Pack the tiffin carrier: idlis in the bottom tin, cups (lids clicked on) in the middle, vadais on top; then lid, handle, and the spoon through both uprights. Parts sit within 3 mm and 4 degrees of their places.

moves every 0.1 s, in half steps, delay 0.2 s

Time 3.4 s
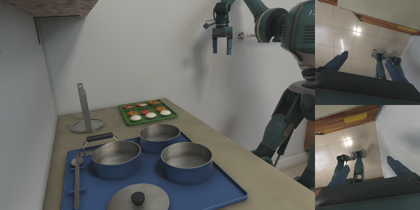C518 R581534554500600500465500594110e623449609 L618540390500600500465500594110e690501375

hold
R500494500
R500484500e503508510
R500468500e504516520
R500454500e505522525
R502454499e503520521
R502464499e499516514
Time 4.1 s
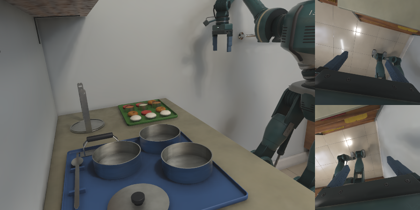C518 R581529554500600500465500594110e623450611 L618540390500600500465500594110e690501375

R500480500e498508507
hold
hold
hold
B501500502
B502499506
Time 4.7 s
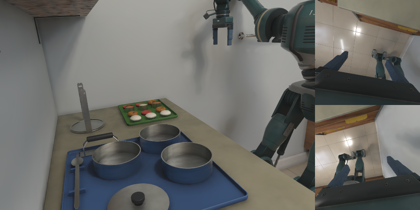C518 R582523554500600501465499594110e624454614 L618540389500600500465500594110e690501375

B504498510
B506497512
B506497512
R497502503 B504498509
hold
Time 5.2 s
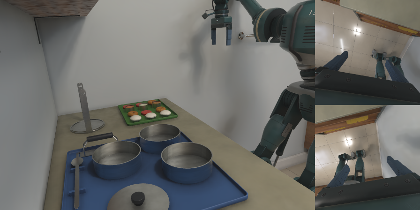C518 R579522551500600501463499593110e620454613 L620540388500600500463500593110e691502375

hold
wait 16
B499501498
B497501495
B500499501
hold
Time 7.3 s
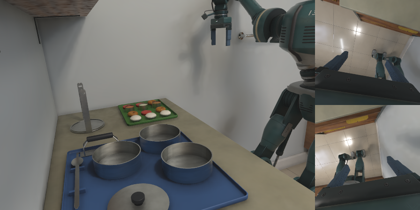C518 R579523552500600501463499593110e620454613 L619541388500600500463500593110e691502375

B500500500
hold
hold
hold
hold
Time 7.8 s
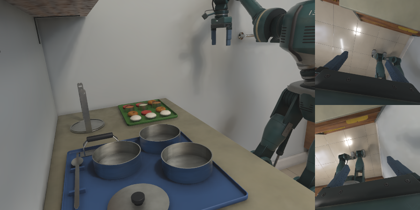C518 R579523552500600501463499593110e620454613 L619540388500600500463500593110e691501375

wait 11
B503501506
B511503521
B521505538
hold
hold
hold
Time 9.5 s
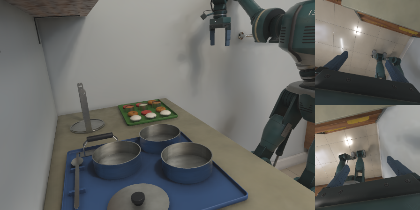C518 R577523550500600501462499592110e617454612 L620541386500600500462500592110e693502375

hold
hold
hold
hold
hold
hold
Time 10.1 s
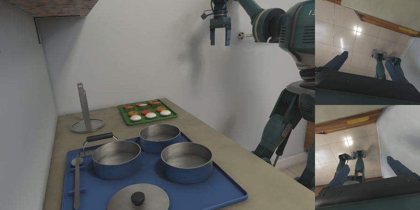C518 R578523550500600501462499592110e617454612 L620540387500600500462500592110e692502375

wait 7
B504505500
B511514500
B516521500
B518523500
B517521500
B512515500
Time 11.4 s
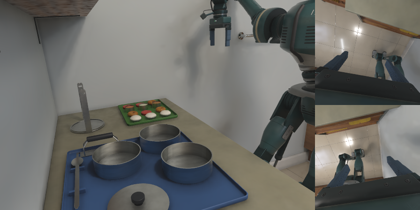C518 R575523542500600501462499592110e616454605 L618540379500600500462500592110e691502368

B504505501
B501498506
B503495515
B508494524
B511492533
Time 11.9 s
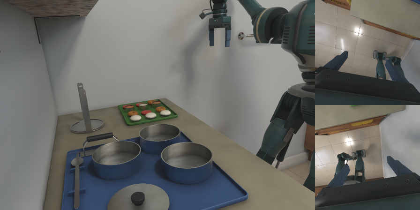C518 R573523535500600501461499592110e612454597 L617540372500600500461500592110e689502361

B514490542
B517488550
B519486557
B521485563
B522485568
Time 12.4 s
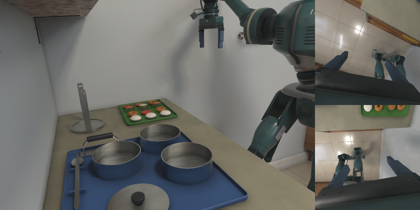C518 R558523521500600501447499585110e590454590 L628540368500600500446500584110e700502367

B524484573
B525483576
B526482577
B526482577
B525483577
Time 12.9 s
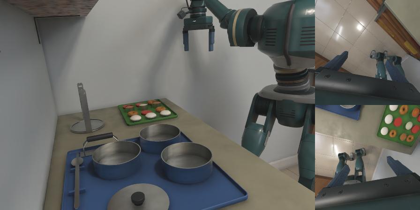C518 R539523492500600501425499566110e552454568 L649540364500600500425500566110e718502382

B524483575
B524483572
B523484568
B520486562
B518487556
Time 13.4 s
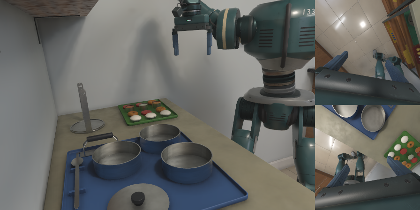C518 R529523457499600500409499542110e519454533 L671540366500600500409500542110e732502404

B516488549
B513490541
B510492533
B508495524
B505497514
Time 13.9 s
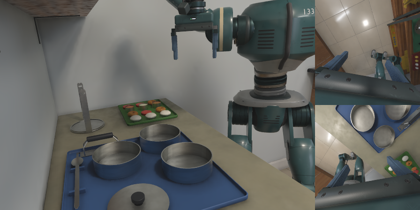C518 R528523432499600500403499523110e502454503 L685540371500600500403500523110e737502422

hold
hold
hold
hold
hold
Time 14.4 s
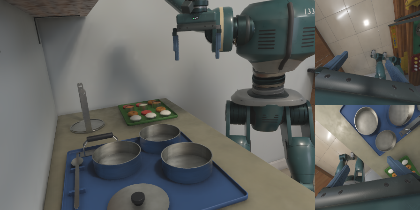C518 R529523428499600500402499520110e500454495 L688540372500600500402500520110e738502426

hold
R500500500500500500460
R497502500500500500460
R493510501500500500460
R486538502500502500460
R480570501500502500460
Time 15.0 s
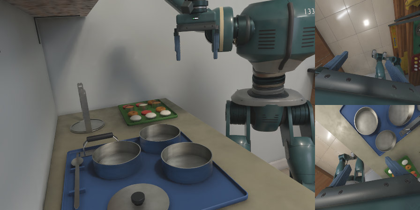C518 R528523428499600500402499520095e500454495 L688540372500600500402500520110e738502426

R474594501500502500460
R472602501500502500460
R472606501500504500464
R472606501e479524463
R473606502498502501500
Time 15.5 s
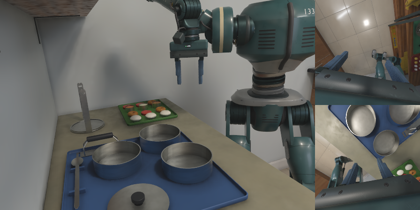C518 R522544428500600500402500522050e494460492 L688540372500600500402500520110e738502426

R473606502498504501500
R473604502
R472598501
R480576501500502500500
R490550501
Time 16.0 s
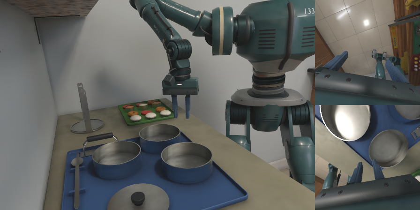C518 R515572428500600500403500524028e488469481 L688540372500600500402500520110e738501426

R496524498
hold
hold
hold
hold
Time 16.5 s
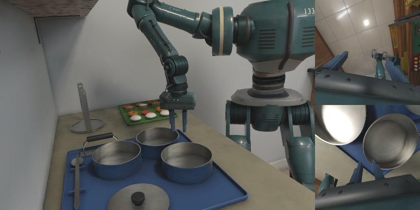C518 R513581428500600500403500525028e485476476 L688540372500600500402500520110e738501426

R500492494
R500484487e508486494
R499484480e507486489
R500488479e505494485
R500494487e502500490
Re500500497
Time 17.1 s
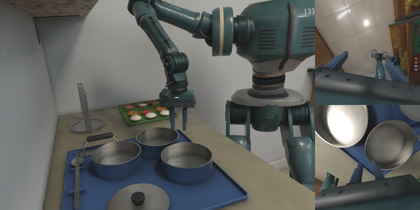C518 R513579425500600500403500525028e486474475 L688540372500600500402500520110e738502426

R499500498498500501500
hold
hold
hold
R500498494
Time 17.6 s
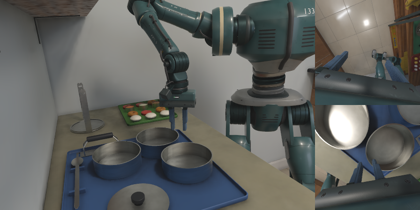C518 R513578424500600500403500525028e486474474 L688540372500600500402500520110e738501426

R499496490
R499502483
R497510481
R498510488
R499504496
hold
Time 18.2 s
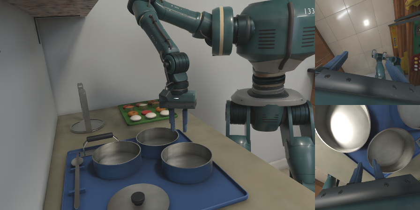C518 R513579421500600500403500525028e486474471 L688540372500600500402500520110e738501426

hold
hold
R497512500
R494524500
R496540498
R497548497
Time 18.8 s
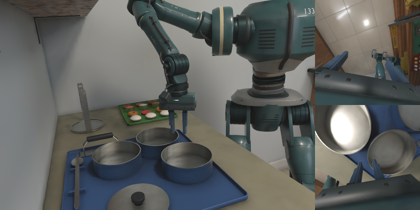C518 R513580420500600500403500525028e486475470 L688540372500600500402500520110e738501426

R499544498
R500532500
R500516500
hold
hold
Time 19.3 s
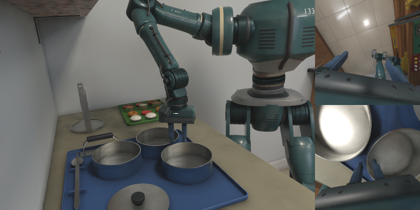C518 R512590420500600500403500525028e486480463 L688540372500600500402500520110e738501426

hold
hold
R500500500502500499472
hold
R500500500500500500500
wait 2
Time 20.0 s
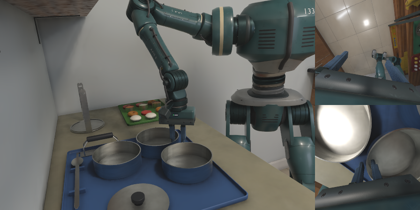C518 R512591420501600500403500525016e486481463 L688540372500600500402500520110e738501426

hold
R500492500
R500476500
R492464515500496500500
R478458539501492502500
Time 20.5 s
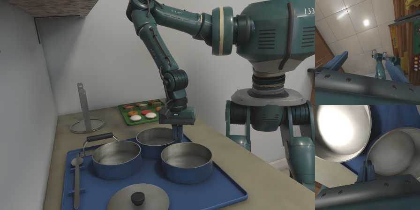C518 R512591420501600500403501525003e486480464 L688540372500600500402500520110e738501426

R467466563501486502500e494482589
R459478579501484502500e507466583
R454488589501482502500e522446563
R450492595501482502500e533434548
R448496597501482502500e535438538
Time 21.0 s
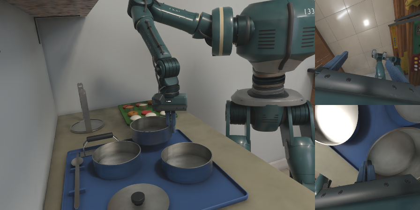C518 R506582432501600500401501517002e485475482 L688540372500600500402500520110e738502426

R447496598501482502500e535448536
R447496598501480502500e531458534
R447496598503480503500
R447496598503482503500
R445496596501482502500
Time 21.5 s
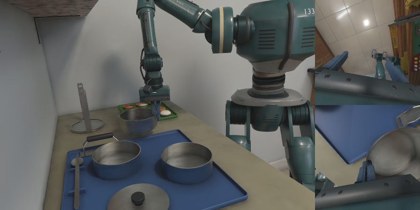C518 R493582457501600499400501499003e493461494 L688540372500600500402500520110e738501426

R440496593501480502500
R436496591501480502500
R433496588501482502500
R432496584501482502500
R428496579503480500500
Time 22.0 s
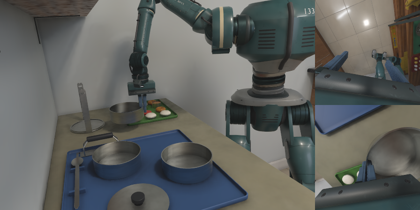C518 R478581481500600499402500483002e499460510 L688540372500600500402500520110e738501426

R426496573503480500500
R434498561501484502500
R448498544500488503500
R468498524500492503500
R485498510
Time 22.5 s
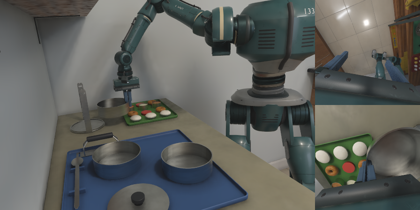C518 R460581501501600500406501467002e502469525 L688540372500600500402500520110e738501426

hold
hold
hold
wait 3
R488498492
R473498484
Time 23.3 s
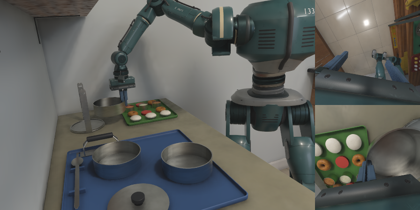C518 R456581505500600500407500464003e502471526 L688540372500600500402500520110e738501426

R453500472
R437500467
R429500466
R429500469
R434510472
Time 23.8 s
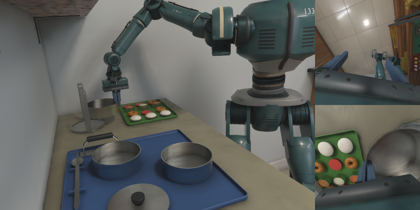C518 R447581500501600500407501464002e497475523 L688540372500600500402500520110e738501426

R445522478
R466530484
R484530493
R494518500
R498506501
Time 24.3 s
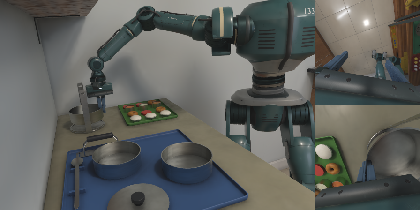C518 R431585493501600500407501464002e489487516 L688540372500600500402500520110e738501426

hold
hold
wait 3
R504504502
R505508503
R505512503
